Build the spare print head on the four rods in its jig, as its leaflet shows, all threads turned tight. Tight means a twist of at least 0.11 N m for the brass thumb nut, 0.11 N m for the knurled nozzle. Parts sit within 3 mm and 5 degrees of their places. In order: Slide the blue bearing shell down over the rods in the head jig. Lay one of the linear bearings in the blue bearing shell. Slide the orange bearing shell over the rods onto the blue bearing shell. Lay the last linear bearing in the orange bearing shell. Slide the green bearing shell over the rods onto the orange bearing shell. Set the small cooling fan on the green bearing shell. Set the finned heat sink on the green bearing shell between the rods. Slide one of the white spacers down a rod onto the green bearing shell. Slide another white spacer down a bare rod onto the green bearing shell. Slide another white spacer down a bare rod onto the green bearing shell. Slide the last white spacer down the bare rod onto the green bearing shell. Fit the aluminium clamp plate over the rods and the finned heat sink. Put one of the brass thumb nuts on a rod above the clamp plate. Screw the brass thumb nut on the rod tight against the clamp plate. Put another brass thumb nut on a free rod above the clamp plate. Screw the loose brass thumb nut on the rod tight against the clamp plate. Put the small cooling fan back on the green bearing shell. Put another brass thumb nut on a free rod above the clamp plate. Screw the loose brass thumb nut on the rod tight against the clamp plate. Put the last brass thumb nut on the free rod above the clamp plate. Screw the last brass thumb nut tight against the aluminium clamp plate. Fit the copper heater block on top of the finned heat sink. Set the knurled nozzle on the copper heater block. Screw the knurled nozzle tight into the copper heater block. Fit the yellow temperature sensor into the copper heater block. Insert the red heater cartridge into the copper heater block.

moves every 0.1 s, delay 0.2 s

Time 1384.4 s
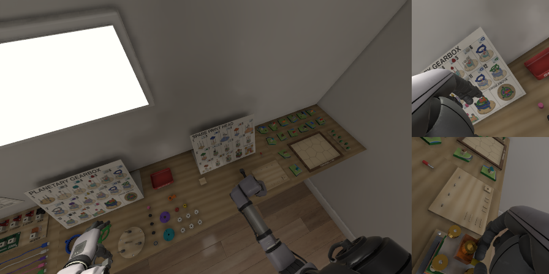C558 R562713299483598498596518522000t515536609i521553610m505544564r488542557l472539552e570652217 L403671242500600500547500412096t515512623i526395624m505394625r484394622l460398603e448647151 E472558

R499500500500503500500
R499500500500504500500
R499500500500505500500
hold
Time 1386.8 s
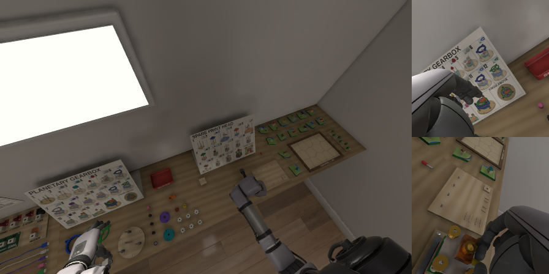C558 R562713299483598498596517521000t515536609i521553610m505544564r488542557l472539552e569652217 L403671242500600500547500412096t515512623i526395624m505394625r484394622l460398603e448647151 E472558

Rt500499500i500501500
hold
Rt500498500i500502500
Rt500497500i500504500m500500502r500499502l500499502
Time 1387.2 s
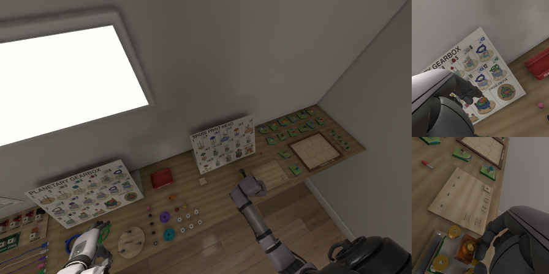C558 R562713299483598498596517521000t515536609i521553610m505544564r488542557l472539552e569652217 L403671242500600500547500412096t515512623i526395624m505394625r484394622l460398603e448647151 E472558

Rt500496500i500506500m500499505r500499505l500499504
Rt500498500m500500506r500499506l500499505
Rm500500506r500499505l500499505
Rt500501500m500500505r500499504
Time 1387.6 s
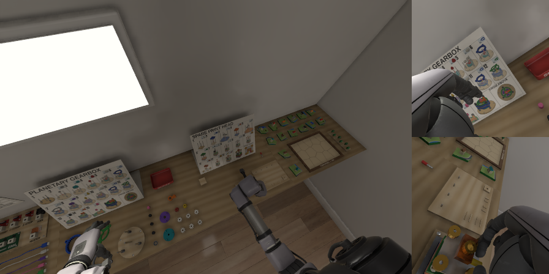C558 R562713299483598498596517521004t515532609i522559610m505544568r489541561l473538555e569652217 L403671242500600500547500412096t515512623i526395624m505394625r484394622l460398603e448647151 E472558

hold
Rl500500501
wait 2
R500498500
R500496500
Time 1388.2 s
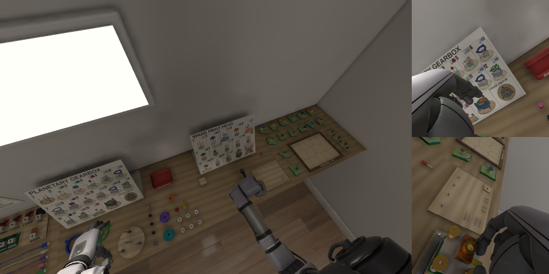C558 R562713299483598498596517521004t515533609i522560610m505544574r489540566l473537559e569652217 L403671242500600500547500412096t515512623i526395624m505394625r484394622l460398603e448647151 E472558

R500492498
R501490496
R502490493
R502491491
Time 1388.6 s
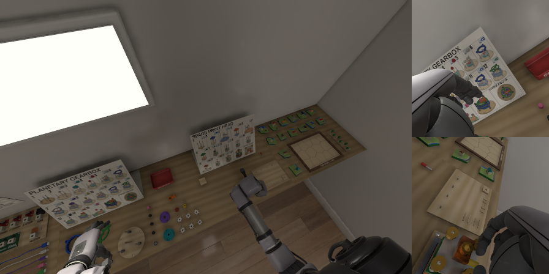C558 R562710299483598498596517521004t515533609i522560610m505544574r489540566l473537559e570652216 L403671242500600500547500412096t515512623i526395624m505394625r484394622l460398603e448647151 E472558

R502493491
R501496493
R501498496
hold
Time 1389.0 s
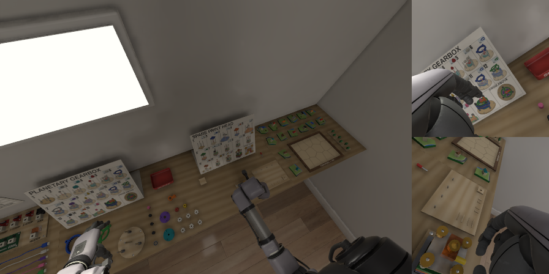C558 R563707295483598498596517521004t515533609i522560610m505544574r489540566l473537559e570651213 L403671242500600500547500412096t515512623i526395624m505394625r484394622l460398603e448647151 E472558

hold
hold
R515505506500499499500t500499500i500501500
R532510514500498498500
R543513524501497496500
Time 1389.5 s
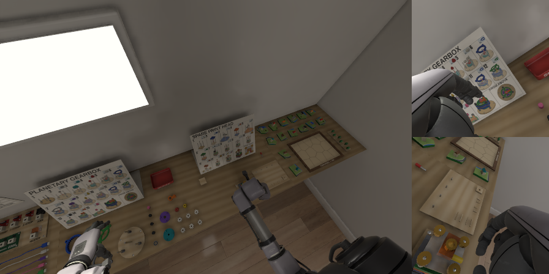C558 R563707295483598498596517521004t515533609i522560610m505544574r489540566l473537559e570651211 L403671242500600500547500412096t515512623i526395624m505394625r484394622l460398603e448647151 E472558

R543516531501496495500
R536518541501495494500
R526518548501495494500
R512518554501496495500
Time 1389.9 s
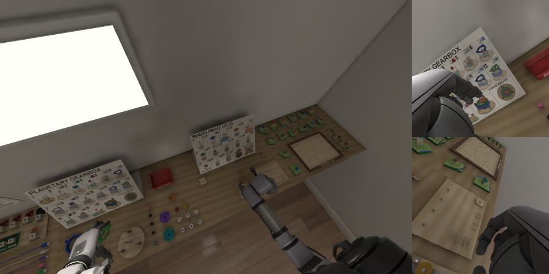C558 R579712304488599498596512525005t515532609i522561610m505544574r489540566l473537559e586649221 L403671242500600500547500412096t515512623i526395624m505394625r484394622l460398603e447647151 E472558

R502517556501496495500
R493514552501496495500
R488511544502497496500
R488509534502498497500
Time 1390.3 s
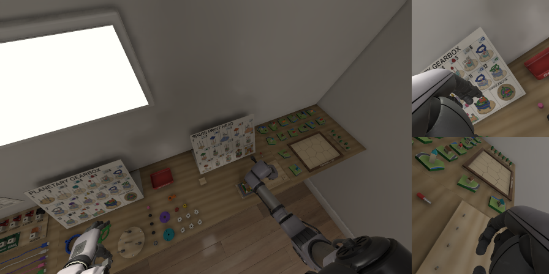C558 R586720326495600498595505531005t515532609i522561610m505544574r489540566l473537559e584651241 L403671242500600500547500412096t515512623i526395624m505394625r484394622l460398603e448647151 E472558

R490506522501498498500
R494503511
hold
hold
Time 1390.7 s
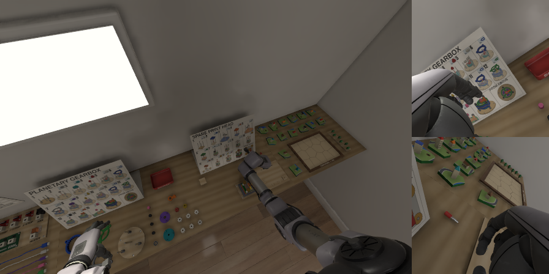C558 R582724341500600500594500535005t515532609i522561610m505544574r489540566l473537559e573650255 L403671242500600500547500412096t515512623i526395624m505394625r484394622l460398603e448647151 E472558

hold
R499500500
hold
R499500500
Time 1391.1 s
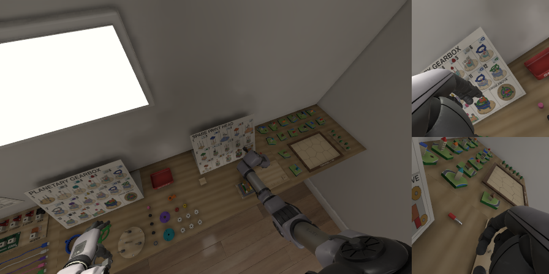C558 R582724342500600500594500535005t515532609i522561610m505544574r489540566l473537559e572650256 L403671242500600500547500412096t515512623i526395624m505394625r484394622l460398603e448647151 E472558

R499500500
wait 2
B500499500
B503491500
B509477500
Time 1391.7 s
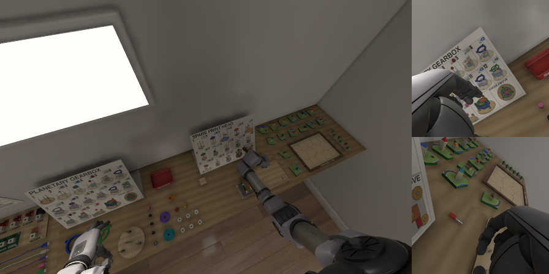C558 R581724342500600500594500535005t515532609i522561610m505544574r489540566l473537559e572650256 L403671242500600500547500412096t515512623i526395624m505394625r484394622l460398603e448647151 E472558

B515463500
B518455500
B518455500
B514463501
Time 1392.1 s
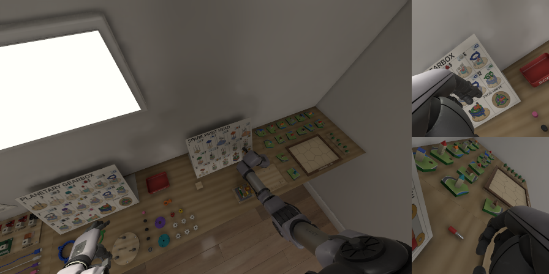C558 R587728344500600500594500535005t515532609i522561610m505544574r489540566l473537559e575654256 L408675245500600500547500412096t515512623i526395624m505394625r484394622l460398603e451651151 E472558

B508479501
hold
hold
hold
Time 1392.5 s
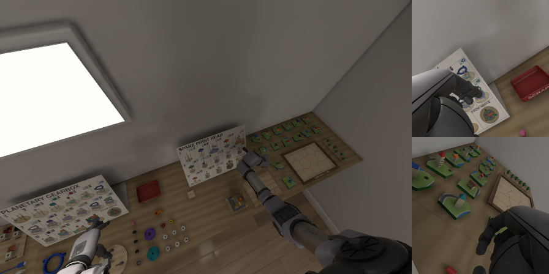C557 R586725344500600500593500536005t515532609i522561610m505544574r489540566l473537559e577651257 L409672242500600500548500412096t515512623i526395624m505394625r484394622l460398603e454648150 E472558

hold
hold
hold
R501508500
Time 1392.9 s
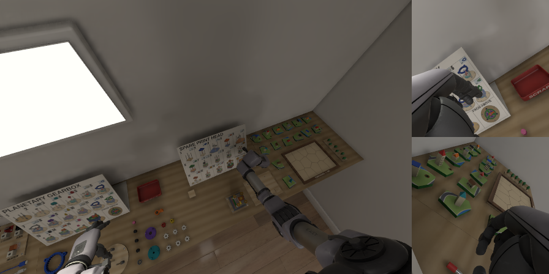C558 R582726341500600500594500534005t515532609i522561610m505544574r489540566l473537559e572652255 L403673243500600500546500411096t515512623i526395624m505394625r484394622l460398603e446649151 E472558

R503514500
R502511499500501500500
hold
hold
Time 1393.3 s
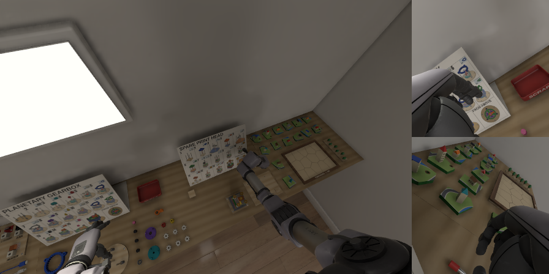C558 R582730341500600500594500534005t515532609i522561610m505544574r489540566l473537559e571652256 L403673243500600500546500411096t515512623i526395624m505394625r484394622l460398603e446649151 E472558

hold
R498517506
R497535511
R496529509
R498512503
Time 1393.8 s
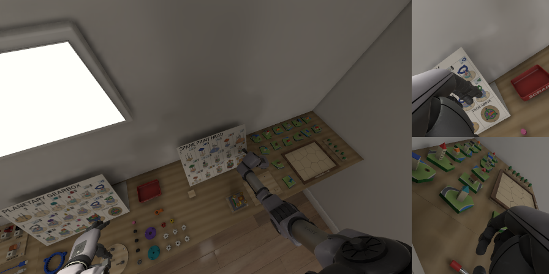C558 R582733342500600500594500534005t515532609i522561610m505544574r489540566l473537559e569651259 L403673242500600500546500411096t515512623i526395624m505394625r484394622l460398603e446649151 E472558

hold
hold
R500500500t500501500i500499500
Rt500505500i499495500
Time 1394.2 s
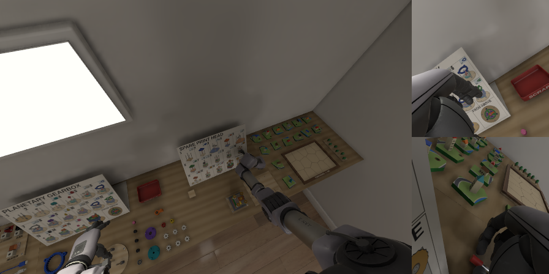C558 R581740344500600500594500533005t515532609i522561610m505544574r489540566l473537559e563649266 L403673243500600500546500411096t515512623i526395624m505394625r484394622l460398603e447649151 E472558

Rt500505500
Rt500504500i499494500
Rt500503500i499494500
Rt501500499i500498499
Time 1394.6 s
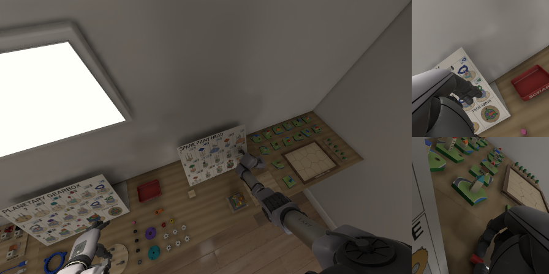C558 R581740344500600500594500534000t515536609i522557610m505544574r489540566l473537559e563649266 L403673243500600500546500411096t515512623i526395624m505394625r484394622l460398603e446649151 E472558

Rt501503497i500497497m500500498r500501498l500500498
Rm500500497r500500497
Rt501505498i500496498m500500497r500500497l500500497
R500500500m500500497r500500497
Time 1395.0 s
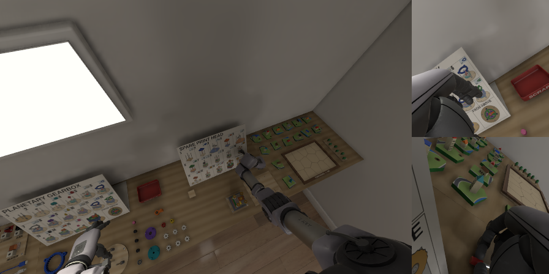C558 R581741344500600500594500534000t515536608i522554610m505544573r489540564l473537558e563649266 L403673243500600500546500411096t515512623i526395624m505394625r484394622l460398603e446649151 E472558

Rm500500497r500500497l500500498
Rm500500497r500500497l500500498
hold
R501500500m500500497r500501498l500501498
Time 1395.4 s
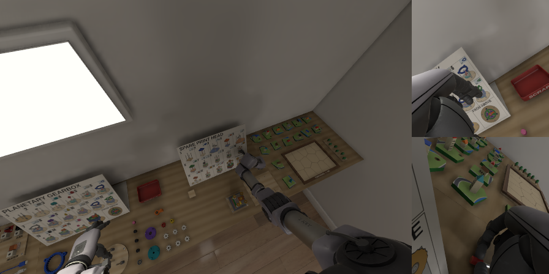C558 R581741344500600500594500534000t515537608i522554610m505544569r489540560l473537556e563649266 L403673243500600500546500411096t515512623i526395624m505394625r484394622l460398603e446649151 E472558

R505500502
R509500503
R512500505m500501499r500501499l500501499
R511500505
R508500504
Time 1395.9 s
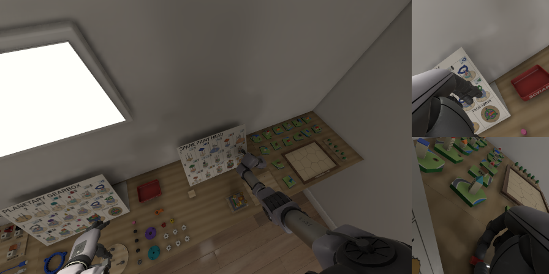C558 R583741345500600500594500534000t515537608i522554610m505544565r488541558l473538553e564648267 L403673243500600500546500411096t515512623i526395624m505394625r484394622l460398603e446649151 E472558

R505500502
hold
R501500500
hold
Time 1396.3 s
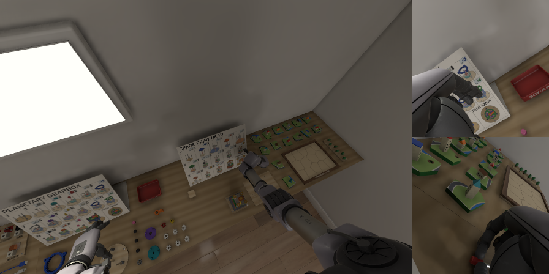C558 R587741346500600500594500534000t515537608i522554610m505545565r488542557l472539553e565647269 L403673243500600500546500411096t515512623i526395624m505394625r484394622l460398603e446649151 E472558

hold
Rt501502499i500497498
Rt500501500i500499500
Rt500499500i500501500
hold
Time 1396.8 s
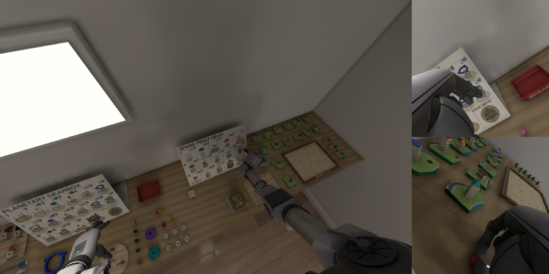C558 R587741346500600500594500534000t515537608i522554610m505545565r488542557l472539553e565647269 L403673243500600500546500411096t515512623i526395624m505394625r484394622l460398603e446649151 E472558

Rt500499500i500501500
Rt500498500i500502500
Rt500496500i500504500
Rt500495500i500506500m500499504r500499503l500499503
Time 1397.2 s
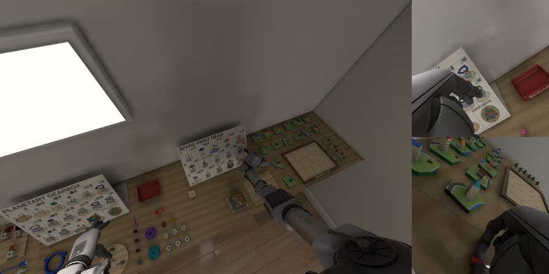C558 R587740346500600500594500534000t515536608i522556610m505545565r488542557l472539553e565647269 L403673243500600500546500411096t515512623i526395624m505394625r484394622l460398603e446649151 E472558

Rt500497500m500500506r500499505l500499504
Rm500499507r500499506l500499505
Rr500499505l500499504
Rt501500500m500500503
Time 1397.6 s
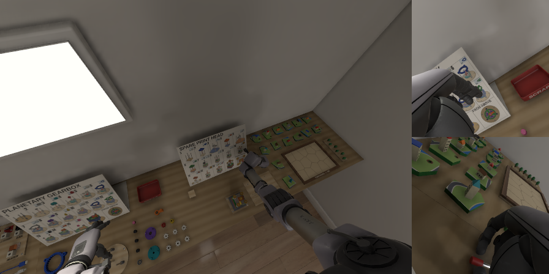C558 R587741346500600500594500534007t515531608i522562610m505544570r489541561l473538556e565647269 L403673243500600500546500411096t515512623i526395624m505394625r484394622l460398603e446649151 E472558

Rr500500502
Rm500500501
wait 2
R500499500
R500495499
R502481495
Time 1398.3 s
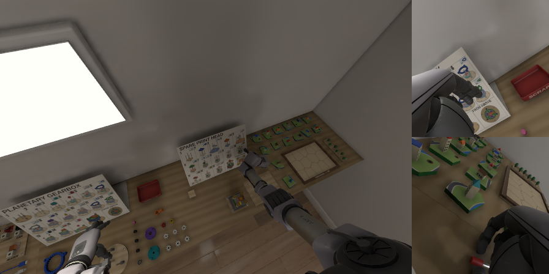C558 R587741346500600500594500534007t516531608i522562610m505544574r489540566l473537559e565647269 L403673243500600500546500411096t515512623i526395624m505394625r484394622l460398603e446649151 E472558

R504467491
R504474491
hold
R499499500
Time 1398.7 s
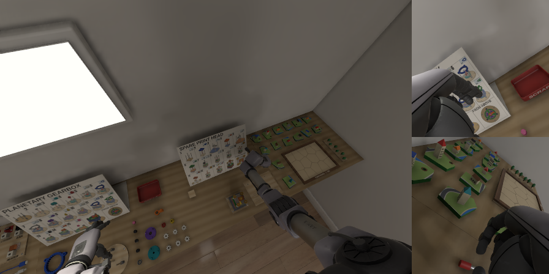C558 R588733344500600500594500533007t516531608i522562610m505544574r489540566l473537559e571650261 L403673243500600500546500411096t515512623i526395624m505394625r484394622l460398603e446649151 E472558

R499500501
R500500500500499500500t500499500i500501499
R500499498500491500500t500498500i500502499
R500498495500480500500
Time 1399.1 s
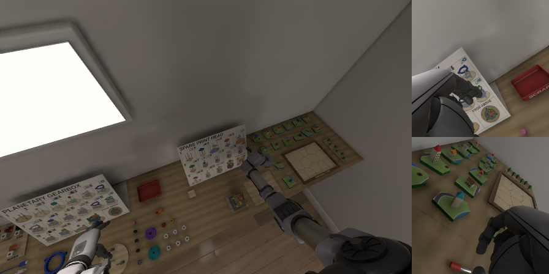C558 R588730343500600500594500534007t516531608i522562610m505544574r489540566l473537559e573651259 L403673243500600500546500411096t515512623i526395624m505394625r484394622l460398603e446649151 E472558

R501498492500471500500t500499500
R500497491500465500500
R499496491500462500500
R500496491500462501500
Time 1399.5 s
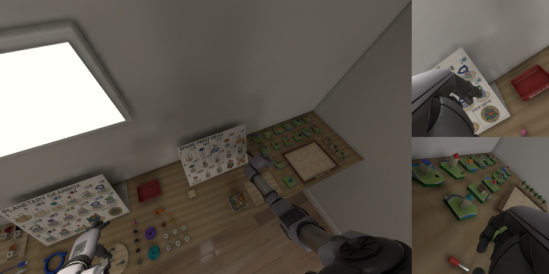C558 R588729342500600500583500556009t516529608i522564609m505544574r489540566l473537559e579652251 L403673243500600500546500411096t515512623i526395624m505394625r484394622l460398603e446649151 E472558

R500497491500463501500
R500496491500463501500
R499496491500462501500
R500496492500462501500
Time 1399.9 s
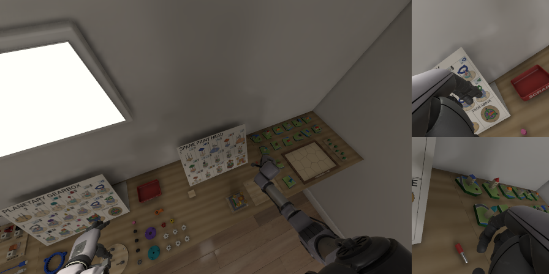C558 R588728338500600500540500592010t516529608i522564609m505544574r489540566l473537559e593649240 L403673243500600500546500411096t515512623i526395624m505394625r484394622l460398603e446649151 E472558

R500496492500462501500
R500496491500462500500
R500496491500462500500
R499496492500462501500
